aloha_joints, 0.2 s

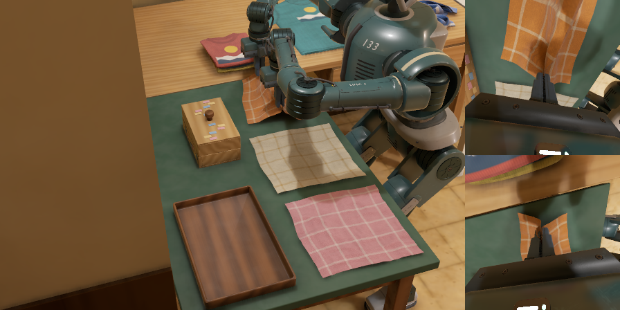R joints 89 82 -88 136 -89 91 -36, 305 -302 54, 0 0 -100, -100 -1 0, 3. L joints 94 -3 -90 101 93 -89 14, 309 -99 63, 1 1 -100, -100 0 -1, 2. Torso joints 262. Base. Camera 834 1271 1062, -20 -75 -63, -96 29 -3
[1.634, -0.045, -1.578, 1.765, 1.625, -1.559, 0.239, 0.02, 1.552, 1.428, -1.531, 2.374, -1.557, 1.592, -0.631, 0.02, 0.262, 0.000, 0.000, 0.000]

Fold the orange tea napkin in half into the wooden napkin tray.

[1.673, -0.046, -1.525, 1.749, 1.673, -1.604, 0.228, 0.00, 1.592, 1.409, -1.486, 2.356, -1.492, 1.648, -0.628, 0.00, 0.262, 0.000, 0.000, 0.000]
